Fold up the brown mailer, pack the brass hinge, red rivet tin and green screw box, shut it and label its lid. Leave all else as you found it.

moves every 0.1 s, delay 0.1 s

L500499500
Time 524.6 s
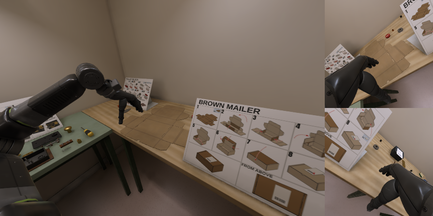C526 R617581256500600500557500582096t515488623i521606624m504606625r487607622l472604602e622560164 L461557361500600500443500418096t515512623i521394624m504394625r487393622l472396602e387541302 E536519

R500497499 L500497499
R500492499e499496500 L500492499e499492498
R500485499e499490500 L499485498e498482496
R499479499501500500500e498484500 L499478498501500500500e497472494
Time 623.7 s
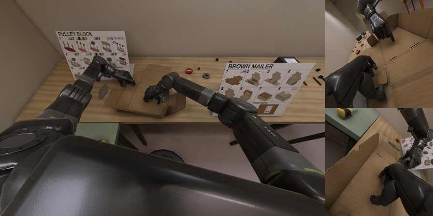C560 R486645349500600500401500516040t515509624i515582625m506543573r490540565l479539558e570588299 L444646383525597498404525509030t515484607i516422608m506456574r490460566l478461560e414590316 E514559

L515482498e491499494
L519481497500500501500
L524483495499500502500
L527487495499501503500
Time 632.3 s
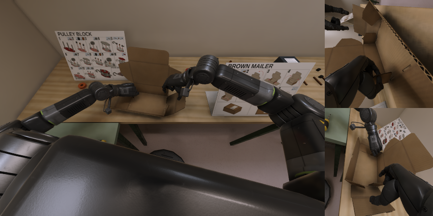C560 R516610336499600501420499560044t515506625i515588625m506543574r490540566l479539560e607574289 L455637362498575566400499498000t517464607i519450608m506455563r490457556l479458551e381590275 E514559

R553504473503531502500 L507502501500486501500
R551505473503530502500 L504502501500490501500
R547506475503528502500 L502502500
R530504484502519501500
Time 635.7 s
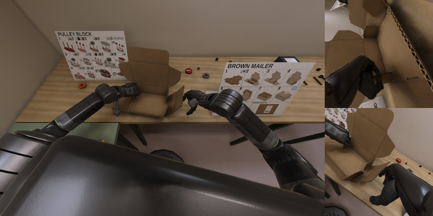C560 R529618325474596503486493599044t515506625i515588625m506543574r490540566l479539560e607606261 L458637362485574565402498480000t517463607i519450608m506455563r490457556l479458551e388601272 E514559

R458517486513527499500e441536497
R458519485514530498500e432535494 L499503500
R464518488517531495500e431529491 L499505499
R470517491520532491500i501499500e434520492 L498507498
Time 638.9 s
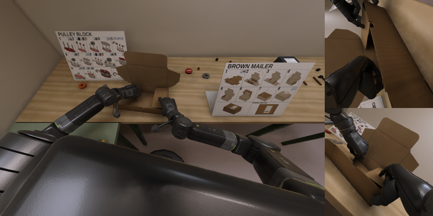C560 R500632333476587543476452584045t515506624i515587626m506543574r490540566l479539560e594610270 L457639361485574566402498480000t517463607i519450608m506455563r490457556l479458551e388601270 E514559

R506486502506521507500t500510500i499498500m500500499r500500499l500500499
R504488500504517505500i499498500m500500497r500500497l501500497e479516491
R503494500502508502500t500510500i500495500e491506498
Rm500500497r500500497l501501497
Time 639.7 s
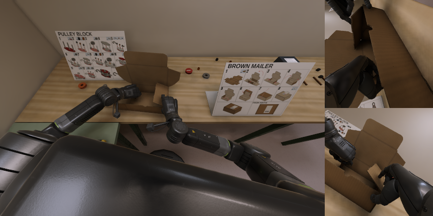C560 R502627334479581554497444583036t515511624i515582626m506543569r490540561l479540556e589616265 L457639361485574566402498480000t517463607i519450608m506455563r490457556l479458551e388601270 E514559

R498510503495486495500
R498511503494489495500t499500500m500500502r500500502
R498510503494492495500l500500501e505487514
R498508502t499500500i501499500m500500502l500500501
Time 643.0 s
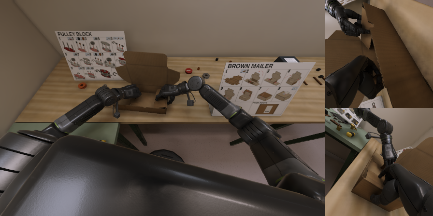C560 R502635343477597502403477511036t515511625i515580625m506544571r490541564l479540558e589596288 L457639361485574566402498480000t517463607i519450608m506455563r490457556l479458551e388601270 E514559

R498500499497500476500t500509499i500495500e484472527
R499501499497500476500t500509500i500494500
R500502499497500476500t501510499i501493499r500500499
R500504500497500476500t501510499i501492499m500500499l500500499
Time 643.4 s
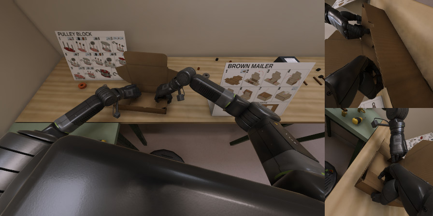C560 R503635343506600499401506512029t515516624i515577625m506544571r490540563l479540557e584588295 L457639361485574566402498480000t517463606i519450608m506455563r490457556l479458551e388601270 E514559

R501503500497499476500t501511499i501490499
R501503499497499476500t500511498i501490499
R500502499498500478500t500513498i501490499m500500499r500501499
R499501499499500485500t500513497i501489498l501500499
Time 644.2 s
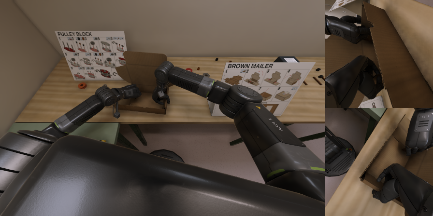C560 R505637343550587494414550510014t517525623i516564624m506544569r490541562l479540556e567578304 L457639361485574566402498480000t517463607i519450608m506455563r490457556l479458551e388601270 E514559

Rt500515496i501492497
R498498500t499515496i501492497
R500497500t500516496
R500497500t499515496i500493498
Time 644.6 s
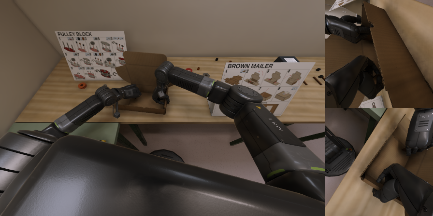C560 R505637343549587494414550510008t517529622i517560623m506544567r490541560l479540554e567578304 L457639361485574566402498480000t518463607i519450608m506455563r490457556l479458551e388601270 E514559

R500497500t499518495i501488497
R500497500t500518494i502486496
R500497500t500519494i502486495
R500497500t501520493i503484494r500501499
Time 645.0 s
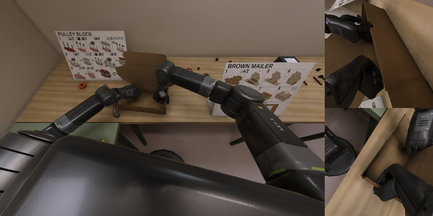C560 R506636342549587494414550510001t517535622i517558623m506543567r490541560l479540554e569578304 L457639361485574566402498480000t518463607i519450608m506455563r490457556l479458551e388601270 E514559

R501498500i503482493m500501499
R501498500t501521492
Rt501521491i503479491l500500499
R501499500499500499500
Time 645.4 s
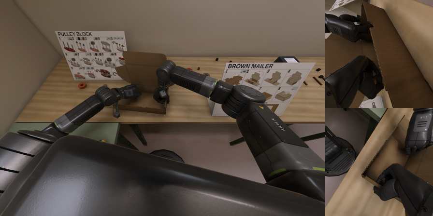C560 R507636342549587495413549510000t517536622i516559623m506544566r490542559l479541554e570578304 L457639361485574566402498480000t518463607i519450608m506455563r490457556l479458551e388601270 E514559

Rt501522490i504477489r500500499
hold
Rt501524490i504475488m500500499
Rt502525489
Rt502526488i505474487r499501499l500501499
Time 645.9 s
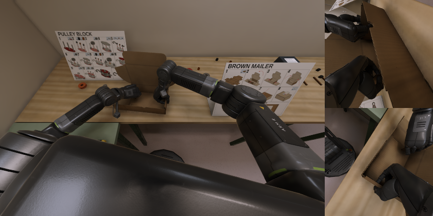C560 R507636342548588494413548510000t517536622i516558623m506544565r490542558l478541553e570578304 L457639361485574566402498480000t518463607i519450608m506455563r490457556l479458551e388601270 E514559

Rt502527487i505473486m500500499
hold
Rt502528486i505471484r500500499
R502499500
Rt502530485i505469483m500501499
Ri506469482
Rt503531484i506468481l500500499
hold
R502500500500500499500t502530485i506469482m500500499r500501499
R504499499501500513500t501523490i504475488
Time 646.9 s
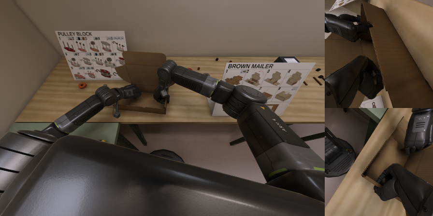C560 R507636342547588494413548510000t517537622i516558623m506545563r490542557l478541551e571578304 L457639361485574566402498480000t518463607i519450608m506455563r490457556l479458551e388601270 E514559

R508497499503500532500t500517494i503480492
R511496498505500545500t500513496i502485494e562536461
R511495498506500548500t500509497i502487494
R508499499505501534500t501511497i503485495
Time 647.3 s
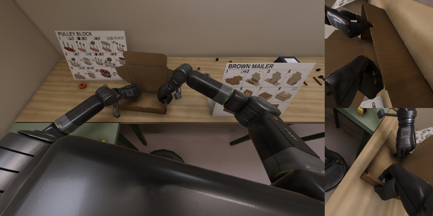C560 R508636342512599498401512511000t516538622i516558624m506546562r490543556l478541551e587587295 L458639361485574566402498480000t518463606i519450608m506455563r490457556l479458551e389601270 E514559

R505505501502501517500t501511497i502487496
R501509501t501511497i502489497
R500513501t501510497i501490496
R501518501i501491497
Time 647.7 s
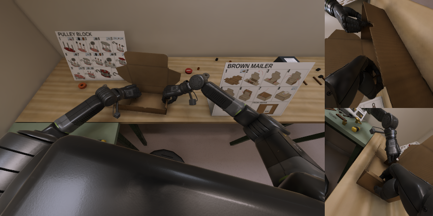C560 R508635342482598502402481511000t516536623i517556624m506546562r490543556l478541551e594595286 L457639361485574566402498480000t517463606i519450608m506455563r490457556l479458551e388601271 E514559

R501522501
R502523500i501492497
hold
hold
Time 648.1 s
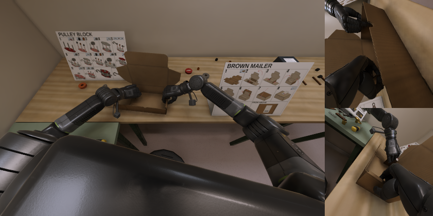C560 R508636343481598504403481511000t516535623i517554623m506546561r490543556l478541551e594596287 L457639362485574566402498480000t517463607i519450608m506455563r490457556l479458551e388601272 E514559

Rt500511497i501494498
Rt500510497i501495498
Ri501496498
R503523500t500509498i501496499
Ri500497499
Rt500509498
hold
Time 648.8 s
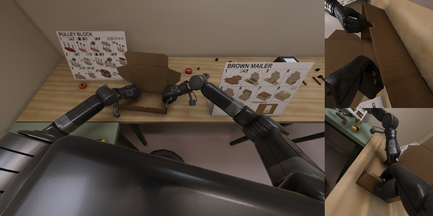C560 R508636344481598504402481511002t516534624i517554623m506546560r490543556l478541551e594596287 L457639362485574566402498480000t517463607i519450608m506455563r490457556l479458551e388601272 E514559

Rt500509497
hold
R503523500i500498499
R503524500t500509498
R503525500
R504526500
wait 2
R503518499497500501500t500507498m500500502
R503509499497500503500t500502500i500499500m500500501
R502501499497500504500t500499500i500501500
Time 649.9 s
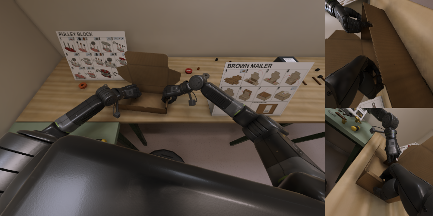C560 R508636344481598505403480511003t516533624i517554623m506546560r490543556l478541551e594596287 L457639362485574566402498480000t517463607i519450608m506455563r490457556l479458551e388601272 E514559

R499495500498500502500t500498500i500501500
R492494500497500489500t500498500i500502500
R485497501496500474500t501497500i500502500
R485502502495500464500t500494500i499507501m500499502r500499502l500500501
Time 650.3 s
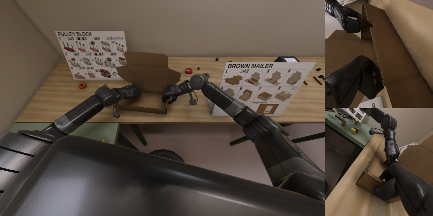C560 R507635342483599502402483511006t516530624i517556623m506546561r490543556l478541551e593595287 L457639361485574566402498480000t517463606i519450608m506455563r490457556l479458551e388601270 E514559

R489505502496500462500t500495499i499510501m500497505r500498505l501497503
R493506502496500462500i499510501m500498509r500499504l501498505e448466532
R496505501496500465500t499499499i499507501m500499506r500497504l501499503e445470525
R498502501497500476500t499501500m500500505r500498504l501500502
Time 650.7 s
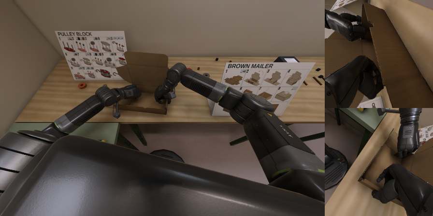C560 R505637343539592495409539510020t516520624i515567625m507543567r490542560l478539555e570578304 L457639361485574566402498480000t517463606i519450608m506455563r490457556l479458551e388601270 E514559

Rt499503500l500501503
Rt500508499i501497499m500500505r500501504l500500504
Rt501516498i502489498m500500501r500501500l500500501
Rt501523495i502481495m500501498r500500497l501500498
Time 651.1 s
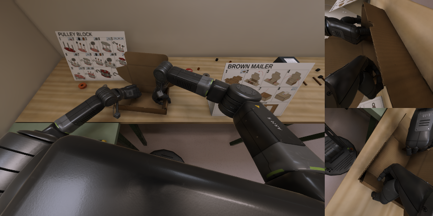C560 R505637343552585493415552510022t515519624i515569625m507543571r490540564l478540558e566577305 L457639361485574566402498480000t517463606i519450608m506455563r490457556l479458551e388601270 E514559

Rt502527493i503478493m500500497r500500497
Rt501521495i502488496m500500497r500500497l501501498
R497501500500500500500t501523492i502490496m500500497r500500497l500501498
R497501500t502534485i503481490m500500497l500500498
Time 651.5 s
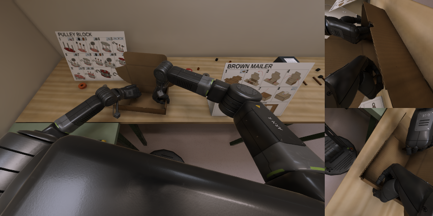C560 R506637343552585494415552510004t517530623i518553621m507543569r490540562l479540556e566577305 L457639361485574566402498480000t518463606i519450608m506455563r490457556l479458551e388601270 E514559

R498500500t503535483i504479488m500500497r500501497l500500498
R499500500t503534484m500500497l500501498
R500500500t503533485r500501498l500501498
R500500500m500501498r500501498l500501498
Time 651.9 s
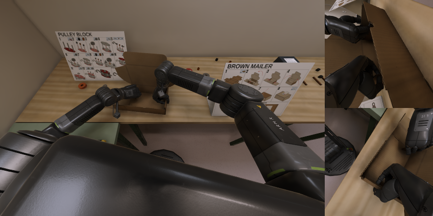C560 R506637343550586494414551510002t516532622i517555621m507544565r490541558l478541553e567577305 L457639361485574566402498480000t518463606i519450608m506455563r490457556l479458551e388601270 E514559

R500499500i505477487
R501499500
R502499500m500501499r499501499
R503499500
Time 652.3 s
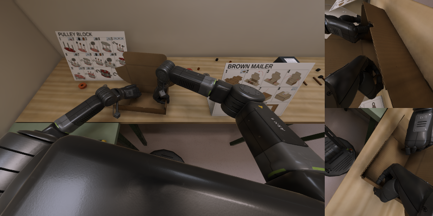C560 R506636343549587494414550510002t516533622i517555622m507545563r490542557l478542551e569577305 L457639361485574566402498480000t518463606i519450608m506455563r490457556l479458551e388601270 E514559

R504499500
hold
hold
hold
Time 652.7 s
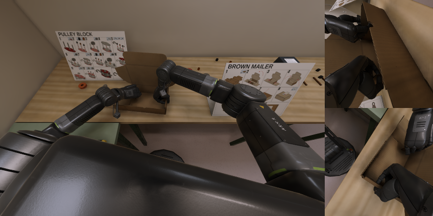C560 R507636342549587494414549510001t516535622i516557622m507545563r490542556l478542551e570577305 L457639361485574566402498480000t518463606i519450608m506455563r490457556l479458551e388601270 E514559

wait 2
R506499499502500519500t504526488i504478489r500501500
R509497499505500541500t504519492i503485493
R511496498506500555500t503513495i502490496
R510497499507501553500t502507498i501492498
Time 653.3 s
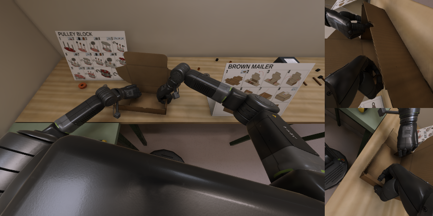C560 R508636342516599498402516511000t517538620i517557622m507545563r490543556l478542551e582583299 L458639361485574566402498480000t518463606i519450608m506455563r490457556l479458551e389601270 E514559

R507501500505501536500t501509498i501487496
R503507501t500508498i501487496
R501511501t500508499i501487496
R501515501i502489496
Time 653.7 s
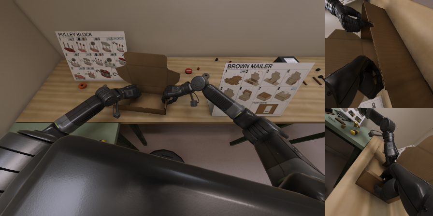C560 R507636342474597503404474511000t517537622i516556623m507546562r490543556l478542551e594598284 L457639361485574566402498480000t518463606i519450608m506455563r490457556l479458551e388601271 E514559

R502520501t499509498i501491497
R502523501
R502523501t499509497i501492497
R502523501498501499500
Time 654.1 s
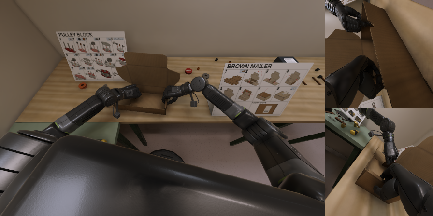C560 R507636343474596504404473510000t517536623i516555623m507547561r490543556l478542551e594598284 L457639362485574566402498480000t517463607i519450608m506455563r490457556l479458551e388601271 E514559

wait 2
Rt499508498i501494498
Rt499507498i501495498
hold
R503524501t499506499i501496499
hold
Rt499506499i500497499
hold
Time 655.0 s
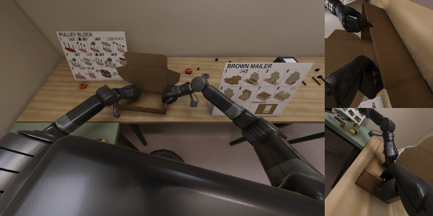C560 R507636344473596505404473510002t517534623i517555623m507546561r490543556l478542551e594598285 L457639362485574566402498480000t517463606i519450608m506455563r490457556l479458551e388602272 E514559

hold
R503524500
R503525500
R503526500t499506498
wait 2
R503518500497500499500t499504499i500498499m500499502e500503498
R503510500497500500500t500501500i500499500m500500501e502501499
R503502501497500502500t500499500i500501500e503500499
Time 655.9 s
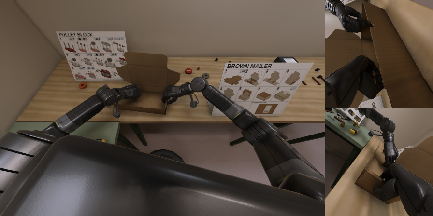C560 R507636344473596506404473510002t517533623i516555623m507546561r490543556l478542551e594598285 L457639362485574566402498480000t517463606i519450608m506455563r490457556l479458551e388602272 E514559

R501495501497500500500t500498500i500501500
R493495501496500485500t500498500i500502500
R485497502495500468500t500497500i500502499
R486501502495500460500t500493500i500507500m500498503r500499502l500499501
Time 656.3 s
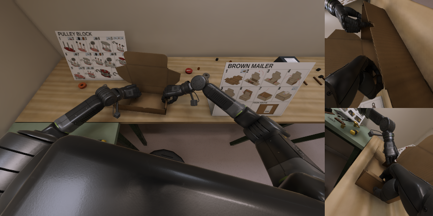C560 R507635342480598502403480511006t517531623i516559624m507546561r490543556l478542551e593595286 L457639361485574566402498480000t518463606i519450608m506455563r490457556l479458551e388601270 E514559

R491504502496500461500t499495500i499511501m500496505r500500504l500499503
R495506501496500462500t498496501i498512502m500497508r500499505l500499503
R497506501496500465500t498497501m499499507r500499503l501499506
R499503501498500477500t499499501m499500506r500497504l501499505
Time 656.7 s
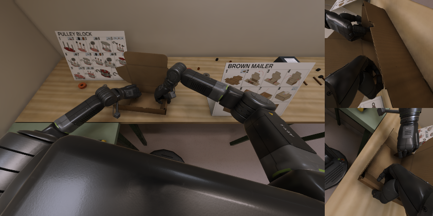C560 R505636343533594496406533510018t516523624i515569625m507543567r490542560l478541554e576580302 L457639361485574566402498480000t518463606i519450608m506455563r490457556l479458551e388601270 E514559

R500501501499500491500m500500503r500498503
Rt500509499i501497500m500501503r500499504l501499502
Rt501515497i502489498m500501500r500501501l500500499
R500500500t501521495i503482496m500500498r500501498l500500497
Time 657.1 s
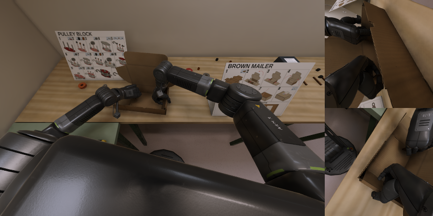C560 R505637343552585494415552510022t515521625i515572625m506543573r490540565l479539559e566576305 L457639361485574566402498480000t518463606i519450608m506455563r490457556l479458551e388601270 E514559

Rt501521495i502482495m500500497r500500497l501500497
Rt500517496i501490497m500500497r500500497l501501498
Rt501522493i501490496m500500497r500500497l501501498
R498500499t503534485i504480490m500500497l500500498
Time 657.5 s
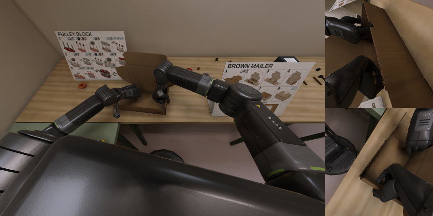C560 R506637343552585494415552510007t516529623i517558622m506543569r490540562l479540556e566576305 L457639361485574566402498480000t518463606i519450608m506455563r490457556l479458551e388601270 E514559

R499500499t503537482i504476487m500500497r500501497l500500498
R500499500t503536483i505475487m500500497l500500498
R501499500t503534483r500501497l500501498
R501499500i505473486m500501498l500501498
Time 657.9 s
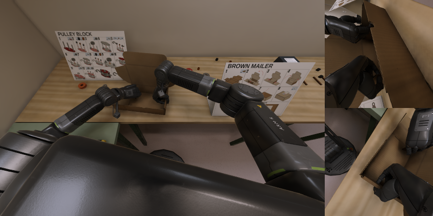C560 R506636343551586494415551510001t517534622i517557622m506543566r490541559l479540553e567577305 L457639361485574566402498480000t518463606i519450608m506455563r490457556l479458551e388601270 E514559

R502500500r500501498
R502499500m500501498l500501499
R503499500
R504500500
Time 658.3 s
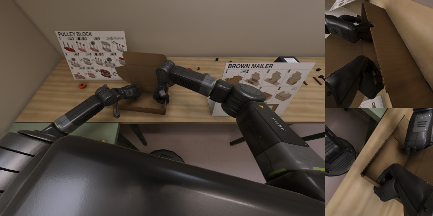C560 R506636343549587494414549510000t517536621i517558622m507544563r490542556l478541551e569577305 L457639361485574566402498480000t518463606i519450608m506455563r490457556l479458551e388601270 E514559

R504500500
hold
hold
hold
R507500499502500517500t503529486i505474487m500501500r499501499
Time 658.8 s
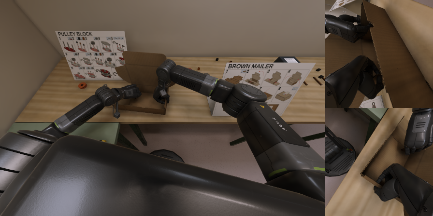C560 R507635342549587494413549510000t517536621i516558622m507544563r490542556l478542551e570577305 L457639361485574566402498480000t518463606i519450608m506455563r490457556l479458551e388601270 E514559

R510498499504500537500t502522491i503481492
R512496498505501550500t501516494i502486494e568541456
R511496499506501549500t501509497i502488496e550542452
R508501500505501532500t501506498i502490496
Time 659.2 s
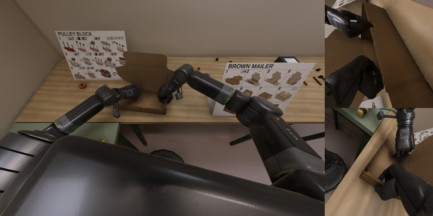C560 R508635342509600498401509511000t516540621i516559623m507545562r489543556l478542551e588587295 L457639361485574566402498480000t518463606i519450608m506455563r490457556l479458551e388601270 E514559

R504506501t501509498i502486496
R501511501t501509498i502487496
R501515501t501509498i502490497
R502519501t500510497i501492497
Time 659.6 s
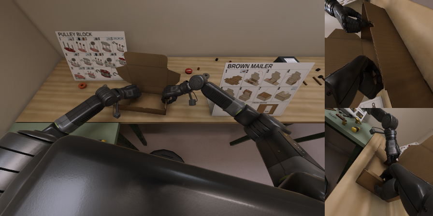C560 R508636343481598503402481511000t516538622i516557624m507546562r489543556l478542551e594595286 L457639361485574566402498480000t518463606i519450608m506455563r490457556l479458551e388601271 E514559

R503523501
R503523500t500510497
Ri501493498
hold
